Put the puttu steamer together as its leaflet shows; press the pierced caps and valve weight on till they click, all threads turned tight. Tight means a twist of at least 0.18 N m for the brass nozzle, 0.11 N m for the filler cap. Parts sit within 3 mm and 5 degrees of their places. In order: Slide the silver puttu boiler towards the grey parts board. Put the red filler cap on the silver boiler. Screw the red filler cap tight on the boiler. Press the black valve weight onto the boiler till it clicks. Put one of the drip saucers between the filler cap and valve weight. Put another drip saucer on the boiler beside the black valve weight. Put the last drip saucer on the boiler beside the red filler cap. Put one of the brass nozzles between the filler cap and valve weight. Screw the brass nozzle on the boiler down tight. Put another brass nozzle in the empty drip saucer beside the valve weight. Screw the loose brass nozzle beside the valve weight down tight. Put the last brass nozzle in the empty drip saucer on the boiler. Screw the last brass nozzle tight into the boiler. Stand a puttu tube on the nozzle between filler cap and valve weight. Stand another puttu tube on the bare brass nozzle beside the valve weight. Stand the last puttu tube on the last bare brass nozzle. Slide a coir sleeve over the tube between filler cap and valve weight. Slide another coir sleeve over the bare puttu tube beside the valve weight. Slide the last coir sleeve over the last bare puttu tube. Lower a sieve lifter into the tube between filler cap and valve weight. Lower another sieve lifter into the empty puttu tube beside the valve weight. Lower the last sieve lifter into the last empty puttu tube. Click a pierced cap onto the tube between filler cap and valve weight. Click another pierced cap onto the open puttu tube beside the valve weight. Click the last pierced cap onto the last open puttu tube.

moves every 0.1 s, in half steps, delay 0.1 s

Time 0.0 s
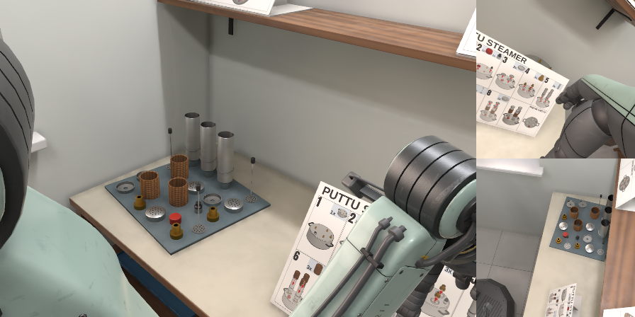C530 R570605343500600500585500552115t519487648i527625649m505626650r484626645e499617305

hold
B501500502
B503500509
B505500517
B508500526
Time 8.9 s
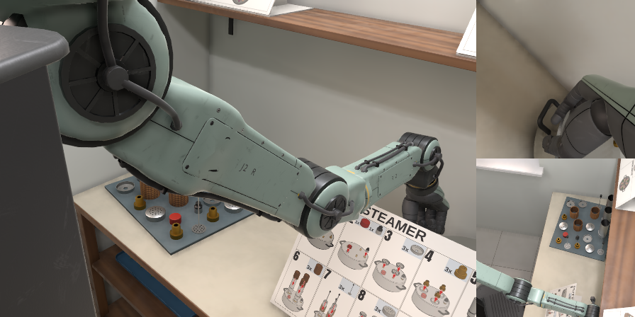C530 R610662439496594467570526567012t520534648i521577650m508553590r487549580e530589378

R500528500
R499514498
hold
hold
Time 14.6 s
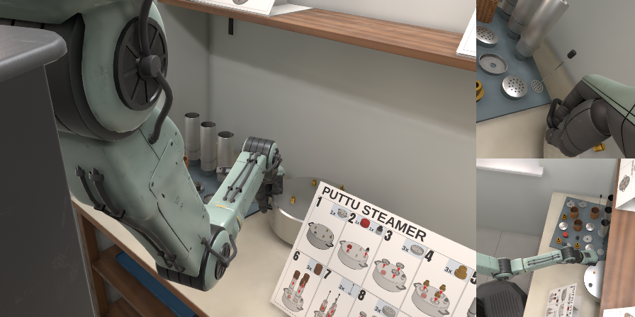C530 R524669481511599499516499599000t520546647i521569650m508554576r486551568e487614372

R493508422498446501500t505522491i506470486
R496506420498448501500i505471487
R499506420497450502500t504522491i506471487
R501506433497458502500
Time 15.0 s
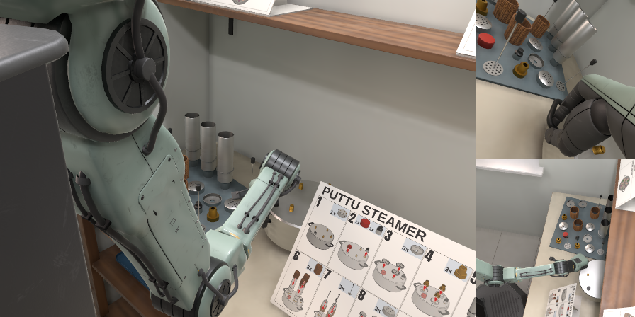C530 R522669465511599504477499597000t522547647i522569650m508554576r486551568e488619360

R500506450497470502500
R499504473497484502500
R498504492
R497504499t502521492
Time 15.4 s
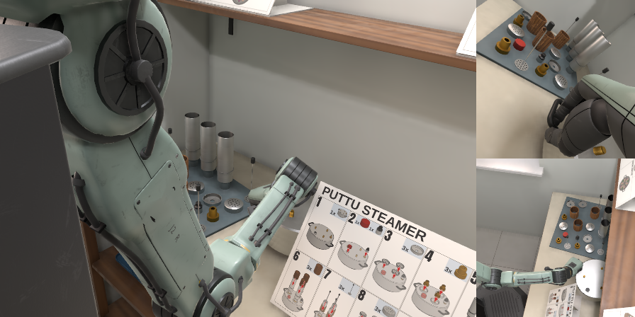C530 R523670457510599505460499591000t522547647i521569650m508554575r486551568e489620356

hold
hold
R489504504499504498500t502520492i505473488
R477504508500510500500
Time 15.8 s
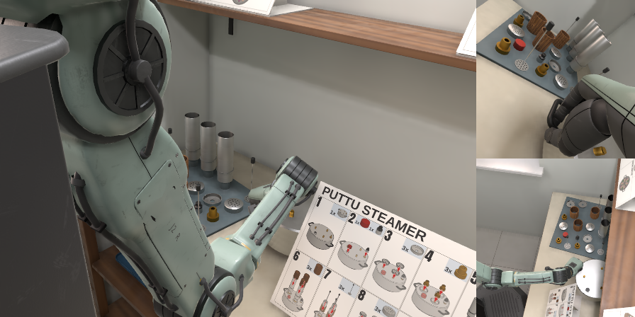C530 R523670458510599504460500592000t522546647i522568650m508554575r486551568e489619356

R460504515500516500500t501520492i504477490
R449502515500520500500i504479491
R442502491500510500500t500520493
R447504459499494498500
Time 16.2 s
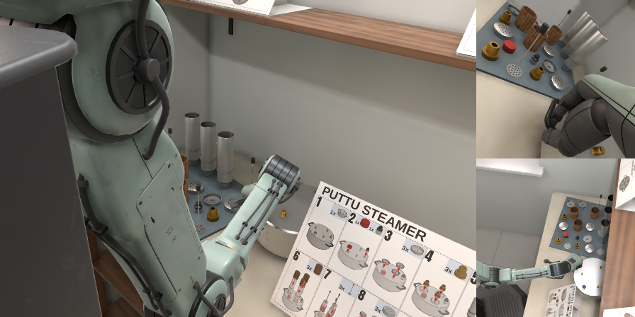C530 R517670461510599504473499596000t525543648i528565649m508554575r486551568e486621355

R455504436497480499500
R463504426498472501500t497522492i497481491
R467504424498468501500t498520492
R470502425497470499500t499519493i498482492
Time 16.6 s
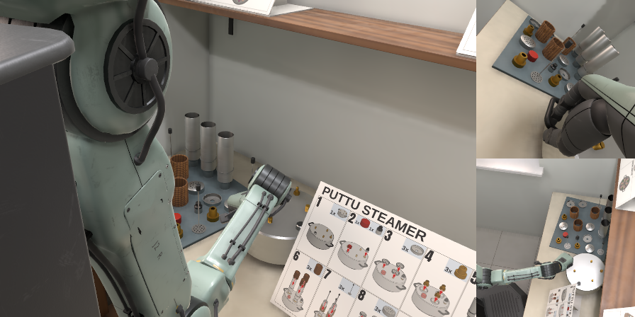C530 R509670448510599505460499592000t521545648i525566650m508554575r486551568e481623345

R469500428497474499500t504516494
R466500430498478501500
R466500439498482501500
R472500454497488499500
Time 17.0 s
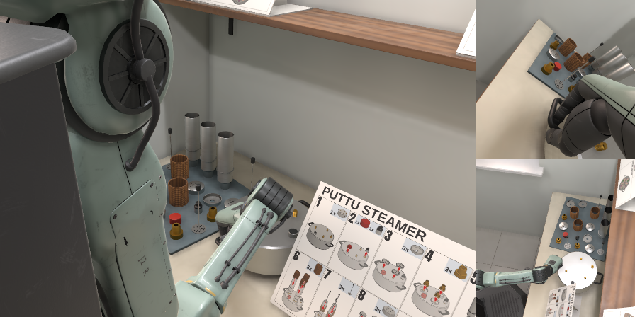C530 R503670435509599507445499584000t520546647i522567650m508554575r486551568e476625335

Ri503481492
R495500496498496501500t504515495
Ri503482493
R501498502t503516494
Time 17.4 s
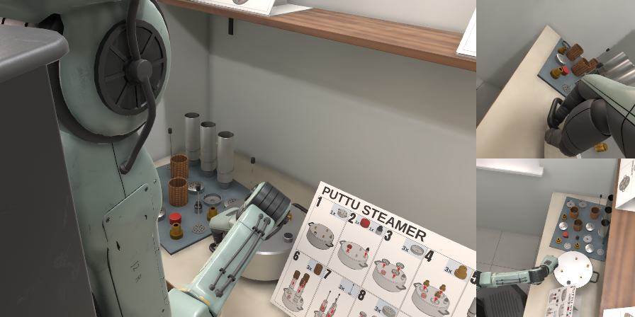C530 R501670431508599507442499581000t521545648i522565649m508554575r486551568e474625332

Rt503515495i503485494
R500498500t502517494i503483493
Rt502514495i503486494
Rt502516494i503485493
Rt502515495i503485494
R500496500t502516494i502484493
Rt502520492i503480491
Rt502521492i503479491
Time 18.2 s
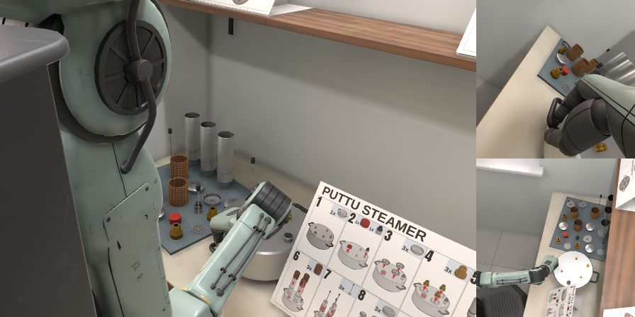C530 R501670431508599507442500581000t521545648i523565649m508554575r486551568e475625333

Rt502518493i502482492
Rt499522492i499478490
R493500492497498499500t498521492i499479490
R496496489t501520492i502481491
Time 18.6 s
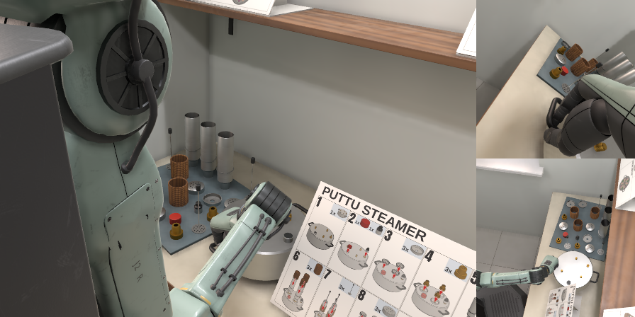C530 R501670431508599507442499581000t521545648i522565649m508554575r486551568e474625332

R493496479498498501500t502516494i503484493
R479496466498496501500t503517493i503482492
R461496458t503517494i503481492
R442496461500504500500t504518493i504480491
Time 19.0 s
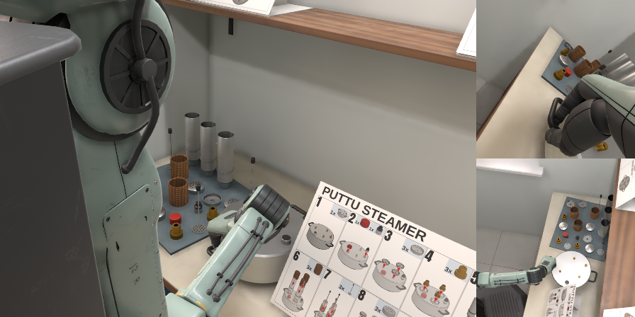C530 R499670427508599506441500581000t520546647i522566649m508554575r486551568e473625330

R434496473495506496500i504479491
R434494484486504492500
R444494490486504492500t501519493
R454494491494506497500
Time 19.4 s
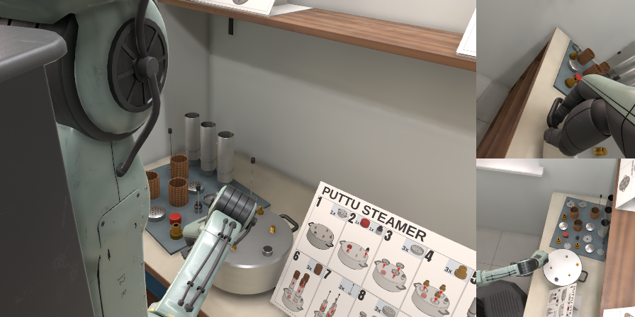C530 R486670422513599500445507583000t523545648i523566649m508554575r486551568e469625321

R470494492498506501500
R490494494500502500500i503481492
R503494498t500518493i503482492
Rt500516494i503482493
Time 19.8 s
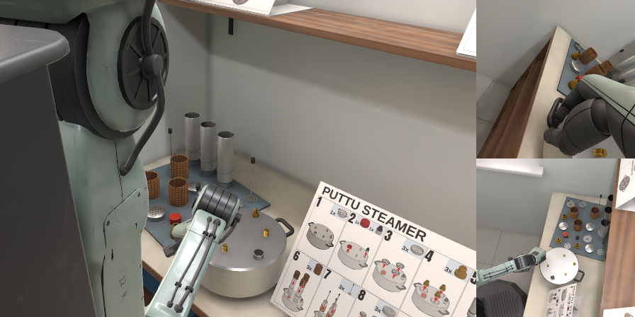C530 R482670421513599498448508585000t522545648i522566649m508554575r486551568e468625318

Rt499515494i503483493
Ri503484493
Rt499514495i503485494
Rt499507498i501492497
R501494502499498498500t500501500i499500500
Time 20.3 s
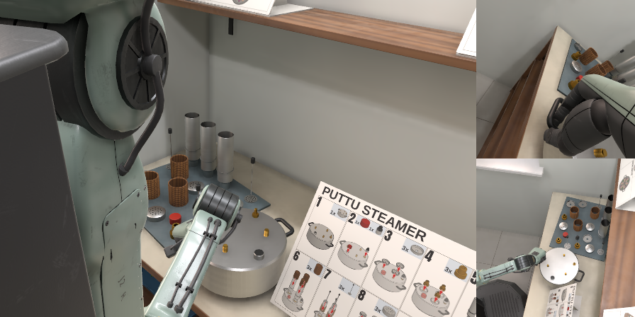C530 R482670421513599499447508585000t522545648i522566649m508554575r486551568e468625318

Rt500500499i500501500
R501496502500500500500t500500499i500501500
Rt500500499
Ri500500499
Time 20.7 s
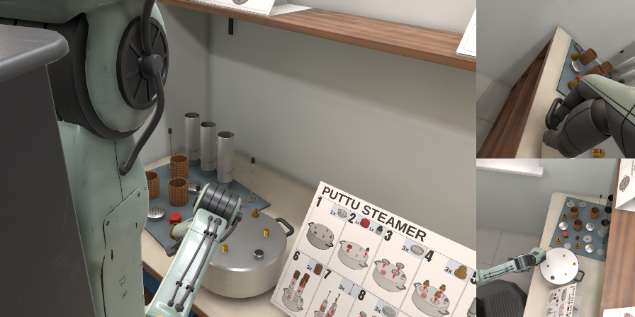C530 R483670421514599499447508584000t522542648i522568650m508554575r486551568e468625318

R500492500t500497500i499504499m500500501r500500501
R500478500t499494501i499508500m500501504r500498505
R500478500t497493500i498509500m500500506r500499506
R500490500t498496501i499505501m500498509r500499506
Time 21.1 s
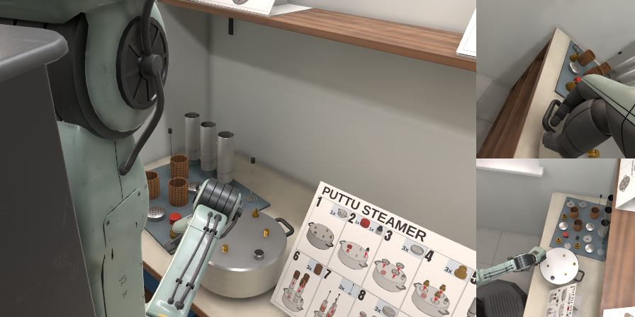C530 R483667421514599499447508584007t522538648i521574649m508555578r487550571e468625319

Rt498499500m500499505r500499506
Rm500500503r500499506
Rm500500503r500499504
Rm500500503
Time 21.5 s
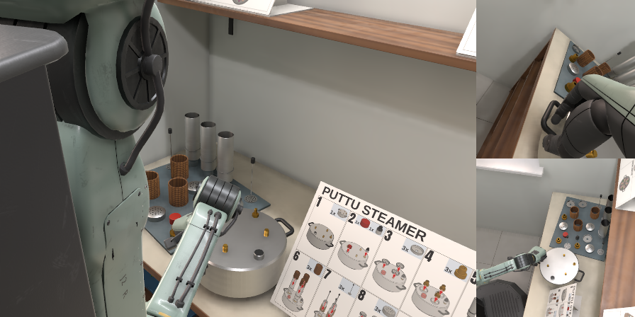C530 R483666421514599499447508584011t520535649i521577650m508553584r487549578e469625319

hold
Rm500500502r500500501
Rm500500502
hold
Rm500500502
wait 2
R500490500e500490500
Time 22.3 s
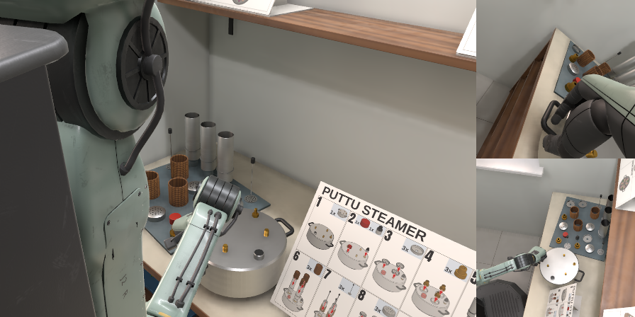C530 R483666421514599499447509584010t520535649i521577650m508553590r487549580e469625319

R500474500e500472500
R500460500e500460500
R500458500e500458500
R500466500e500464500
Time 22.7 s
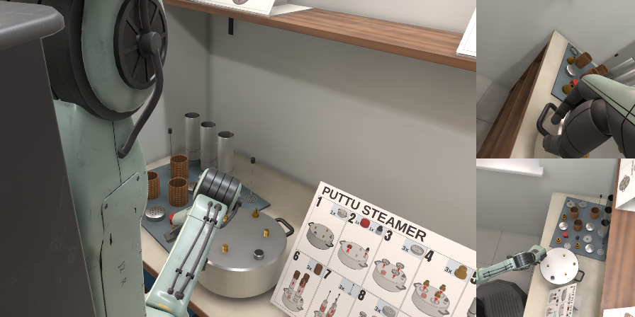C530 R483661421514599499447508584010t520535649i521577650m508553590r487549580e469620319

R500482500e500478500
hold
hold
hold
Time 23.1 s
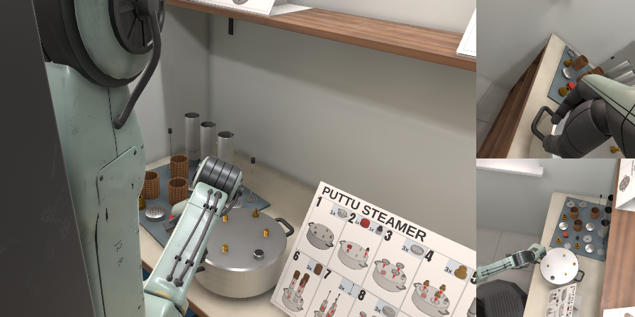C530 R483656421514599498447509584010t520535649i521577650m508553590r487549580e469615319

R500498500500502500500
hold
Rt500498501i500503501m500500501
Rt499487503i500516503m499500515
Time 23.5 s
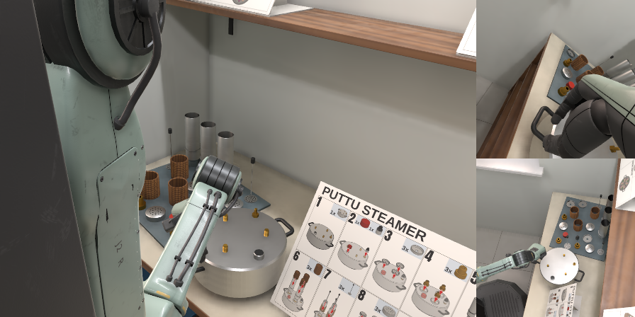C530 R482656421514599498448509585010t520535649i521577650m508553590r487549580e469615319

Rt499470503i502529503m497519543
Rt500461499i506537499m496551555
Rt501464496i506533496m501570542
Ri508520496m502547519
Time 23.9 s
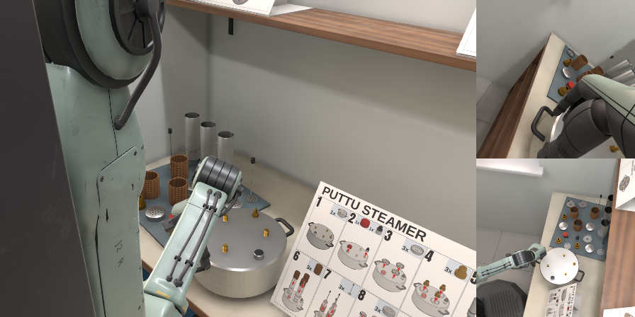C530 R483656421514599498448509585060t519509652i522605653m505569632r487549580e469615319

Rm503527502
Rm501510499
hold
hold
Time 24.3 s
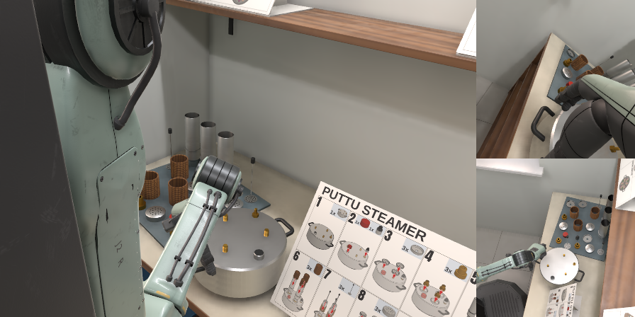C530 R482656421514599498448509585115t520487647i530625649m508622650r487549580e469615319

hold
hold
R495466516500510500500t500505501i500497501m500498500
R489436538499520503500t500509501i500494501m500495500
R479440569500530504500t500512501i500491500m500492500
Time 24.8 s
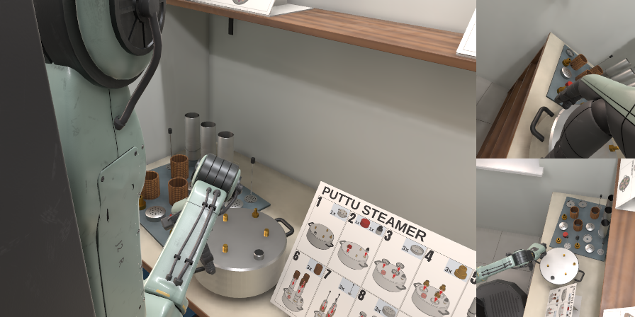C530 R482653422514599498450509586115t520488648i530624649m508625650r487549580e469615320

R471458596501540506500t500511500i500490500m500490500
R466474611504544507500t500511500i500490499m500489500
R464486616506548506500t500511500i500490500m500489500
R463492614506550506500t500511500i500489500m500489500
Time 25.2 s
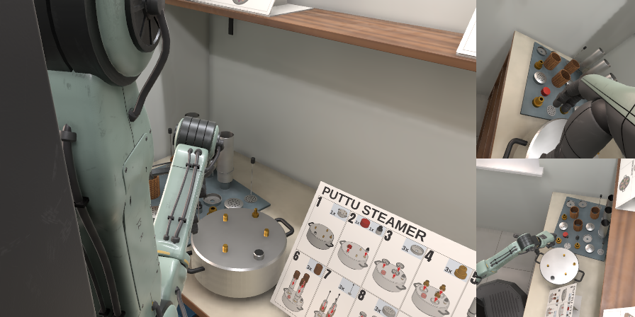C530 R476643441508600495476507597092t520502649i530612650m508614650r487549580e472615337

R463496614506550506500t500511500i501489500m500489500
R465504614507548505500t500511500i501489500m500489500
R466514611508544502500t500510500i500489500m500489500
R470538594508538502500t500509500i500490500m501489500
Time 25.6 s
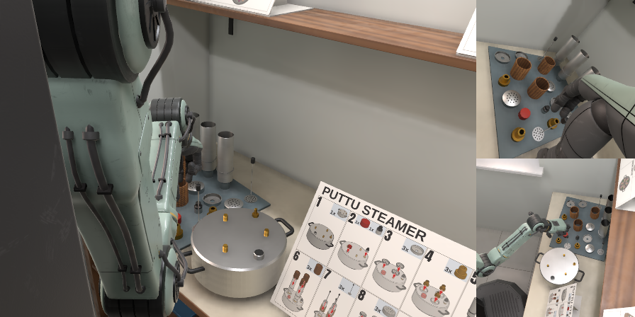C530 R468642467502600496514504599064t520516649i531598650m508600650r487549580e470611357

R476560575507532501500t500501500i500495500m501495500
R488574544505522502500t500502500i500496500m500495500
R496578514t500499500i500499500m500499500
R502556499503502501500t501513498i499493499m499493499r500500498
